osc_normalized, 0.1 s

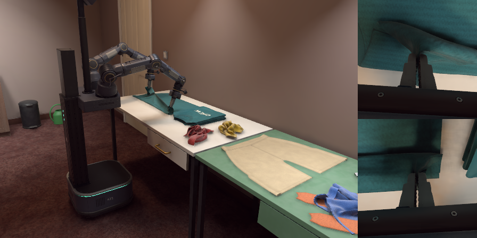R 558 -239 842, -40 0 -92, 0 -100 0, 3. L 617 250 893, -14 0 -99, 1 -100 0, 4. Base. Camera -594 -2051 1491, 53 78 -33, 83 -56 2

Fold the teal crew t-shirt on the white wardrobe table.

[-0.023, -0.002, 0.017, 0.000, -0.007, 0.000, 0.98, -0.040, -0.002, 0.035, 0.000, 0.000, 0.000, 0.98, 0.000, 0.000, 0.000]
